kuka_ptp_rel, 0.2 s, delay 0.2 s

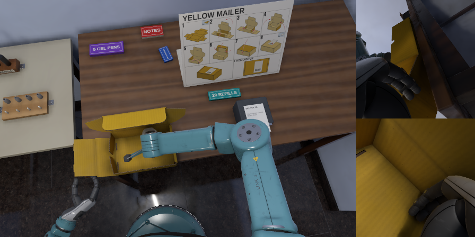R joints 75 16 -107 90 47 -66 89, 433 -34 805, -30 0 -95, 95 1 -30, 40, tips 15 19 124, 21 73 125, 4 75 125. L joints -22 21 -7 87 -26 46 -39, 359 221 801, 99 -2 -11, -1 97 -24, 55, tips 15 -11 125, 21 -81 125, 5 -81 125. Torso joints 349. Base. Camera 209 -88 1736, 33 -7 -94, -17 -99 1

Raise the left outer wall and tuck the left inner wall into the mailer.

R: PTP_REL {A1 0.00, A2 -0.02, A3 0.01, A4 -0.06, A5 0.03, A6 0.02, A7 -0.04}
R: GRIP(54.8)
L: PTP_REL {A1 1.53, A2 1.01, A3 -1.54, A4 -0.99, A5 2.98, A6 1.83, A7 6.02}
L: GRIP(55.2)
